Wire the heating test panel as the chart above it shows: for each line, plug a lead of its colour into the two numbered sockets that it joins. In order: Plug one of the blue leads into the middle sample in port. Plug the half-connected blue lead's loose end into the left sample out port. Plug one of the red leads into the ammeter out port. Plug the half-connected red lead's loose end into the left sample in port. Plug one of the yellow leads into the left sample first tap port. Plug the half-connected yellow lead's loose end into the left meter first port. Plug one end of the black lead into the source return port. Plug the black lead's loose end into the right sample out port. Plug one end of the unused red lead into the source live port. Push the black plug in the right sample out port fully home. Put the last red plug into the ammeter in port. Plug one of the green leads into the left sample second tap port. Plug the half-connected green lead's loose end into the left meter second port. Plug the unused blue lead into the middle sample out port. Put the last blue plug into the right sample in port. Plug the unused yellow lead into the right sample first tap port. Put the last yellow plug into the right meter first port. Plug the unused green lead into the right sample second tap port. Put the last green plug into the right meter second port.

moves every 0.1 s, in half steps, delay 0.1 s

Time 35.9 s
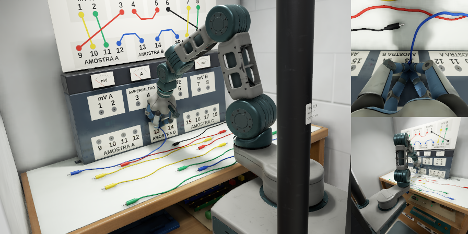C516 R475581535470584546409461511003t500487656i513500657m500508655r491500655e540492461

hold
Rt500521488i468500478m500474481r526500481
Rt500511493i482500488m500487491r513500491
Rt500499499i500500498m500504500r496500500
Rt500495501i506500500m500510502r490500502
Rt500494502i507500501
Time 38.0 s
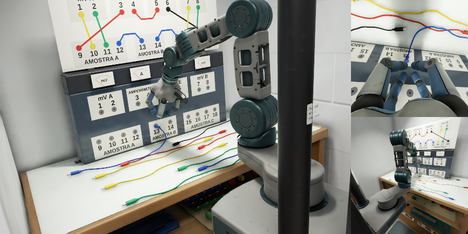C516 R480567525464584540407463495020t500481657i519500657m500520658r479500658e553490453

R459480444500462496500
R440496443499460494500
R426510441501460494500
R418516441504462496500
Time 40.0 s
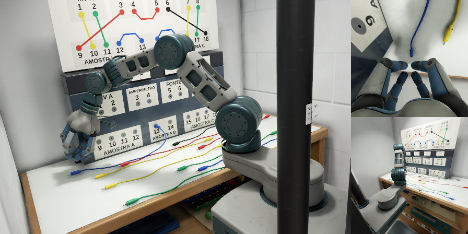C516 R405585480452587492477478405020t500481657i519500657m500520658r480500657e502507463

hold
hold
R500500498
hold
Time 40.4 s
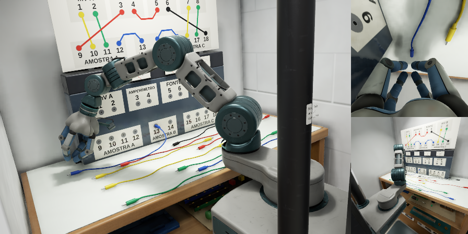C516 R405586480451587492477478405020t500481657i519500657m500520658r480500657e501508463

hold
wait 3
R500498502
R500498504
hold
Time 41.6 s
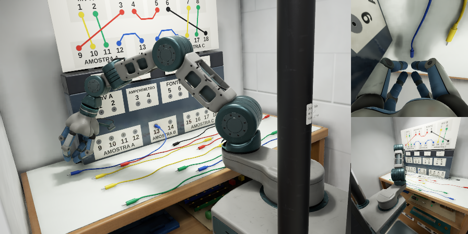C516 R404587480451587492477478405020t500481657i519500657m500520658r480500657e501508464

R500542500
R500542500
R500534500
R500522502
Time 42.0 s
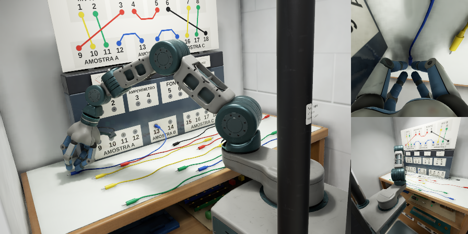C516 R404595480452588492477478405020t500481657i519500657m500520658r480500657e498511464

R500510500t500504500i495500500m500495500r505500500
R500506500
R500504500t500504500i495500500m500495500
R500504500t500504500i495500500m500495500r505500500
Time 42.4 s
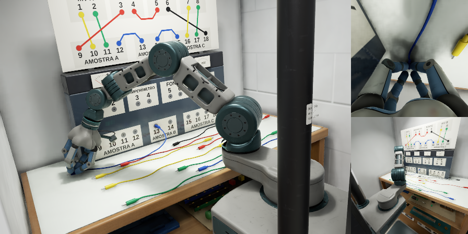C516 R404598480452587492477478405013t500484657i515500658m500516658r484500657e497512465

R500506500t500504500
R500506500t500508496i487500493m500487493r512500493
R500508500t500515491i476500485m500477485r523500486
Rt500520487i469500478m500471479r528500480
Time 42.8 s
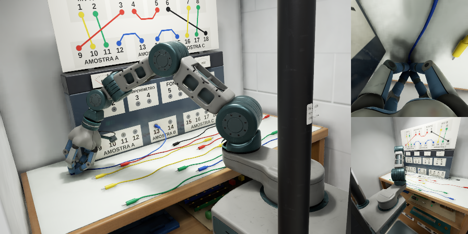C516 R404598480452587492477478405005t500486657i513500658m500510656r490500656e497512465

Rt500519488i471500480m500475482r525500483
Rt500520488i470500479m500474481r525500482
R500506498m500473481r526500482
Rt500520487i469500478m500473480r526500481
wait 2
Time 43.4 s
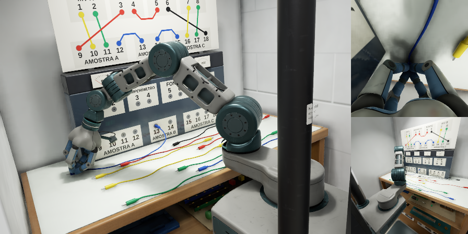C516 R404598480452587492477479405003t500487657i512500657m500509655r491500655e497512465

Rt500520487m500472479r527500480
Rt500521487i468500477m500471479
Ri468500476m500471478r528500479
hold
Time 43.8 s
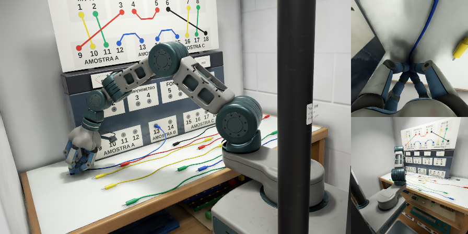C516 R404598480452587492477479405003t500487656i511500657m500509655r491500655e497512465

hold
R500502500
R500498500
R500488500
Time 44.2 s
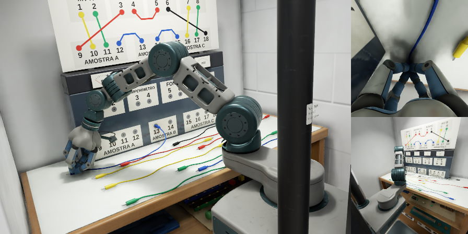C516 R404598480452587492477479405003t500487656i511500657m500509655r491500655e497512465

R502476500t500516491i475500484m500478486r521500486
R506466501500502500500t500510495i483500491m500486492r513500493
R511460505500506500500i484500491m500487492r512500493
R521462508498514498500
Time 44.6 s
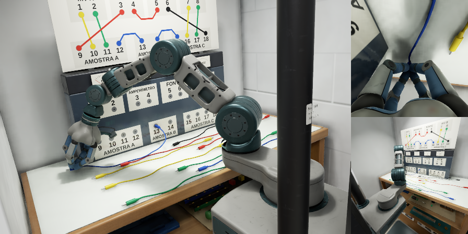C516 R405593480452587492476478405004t500487657i512500657m500509656r491500656e499510464

R531468511498522498500
R540476516498528498500
R548484520498532498500t500513493i480500488m500483489r516500490
R552488521496536498500t500515492i477500485m500479487r520500487
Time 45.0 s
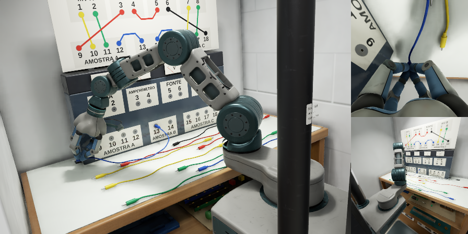C516 R412587483452588499460477411004t500487657i512500657m500510656r491500656e505504462

R554490519496536498500t500517490i473500482m500476484r523500484
R554490521496536498500t500520488i470500479m500473481r526500482
R554492521496538498500t500522486i467500476m500471478r528500479
R554492521496538498500t500523485i466500474m500469476r530500477
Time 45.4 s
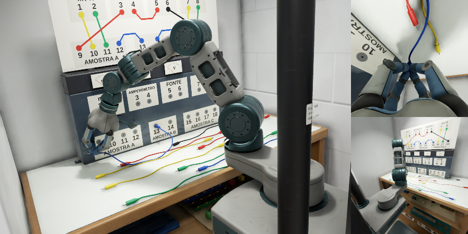C516 R424585489454588509437475426004t500486657i512500657m500509656r491500655e514499459

R552492519496536498500
R552492519496536498500
R554492521496538498500
R554490521496538498500
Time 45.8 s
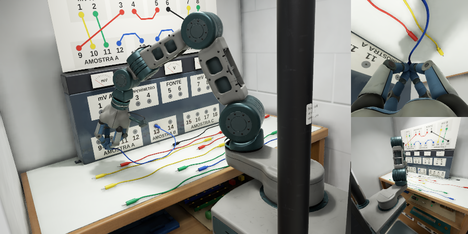C516 R435583493458589519419473447003t500486657i512500657m500509655r492500655e522495456

R554490521496538498500
R552492521496538500500
R552492521498536500500
R552492521498536500500
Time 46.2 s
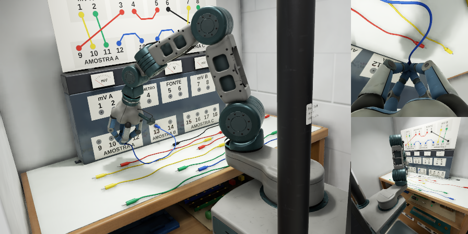C516 R447581498464589527408471473004t500486657i512500657m500509655r492500655e529492453

R552490521496538500500
R552492521496538500500
R548494524498534502500
R537498527498530502500
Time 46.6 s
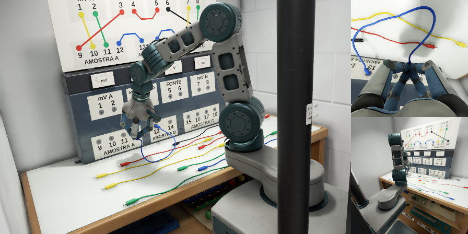C516 R458579503472590534405470500004t500486657i512500657m500509655r492500655e534491451

R523502532498524500500
R507506533498516500500t500518490i473500482m500477484r522500485
R497508532500510500500t500513493i481500488m500485490r514500491
R494508525t500511494i483500490m500487492r512500493
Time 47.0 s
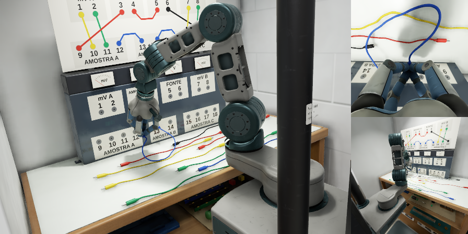C516 R462580510476590537406469515004t500486657i512500657m500509656r491500655e534491452

R492506519500502500500
R493504511
hold
R500500500
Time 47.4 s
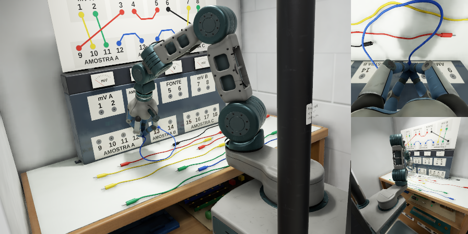C516 R461581513477590537406469517005t500486657i512500657m500510656r491500656e531492454

hold
hold
hold
R496498504500498500500
R491498511
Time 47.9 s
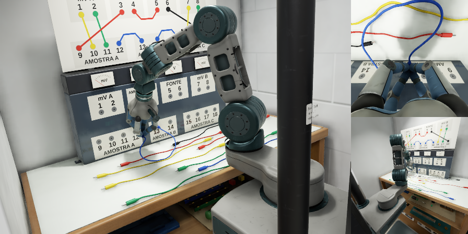C516 R461581513477590537406469516005t500486657i512500657m500510656r491500656e531492454

R486500519500496500500
R482500524500494500500
R486498523500494500500
R488498519
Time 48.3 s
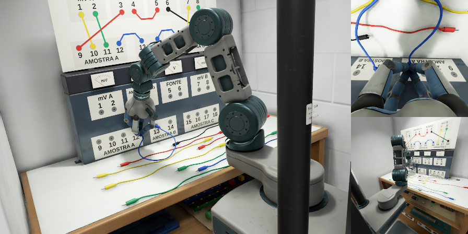C516 R458581517476590536406469513005t500486657i512500657m500510656r491500656e528493457

R489498513
R493500511
R495500509
hold
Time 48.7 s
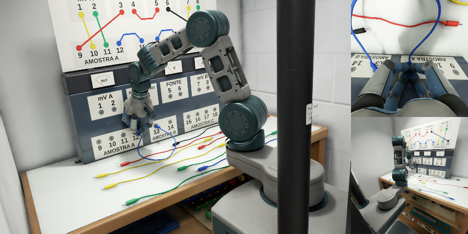C516 R456581520475590536406469512005t500486657i512500657m500510656r491500656e526494459

Rt500512494i481500489m500484491r515500491
R500498504t500515492i478500486m500481488r518500488
Rt500517490i475500483m500478485r521500486
Rt500519488i472500480m500475482r524500483
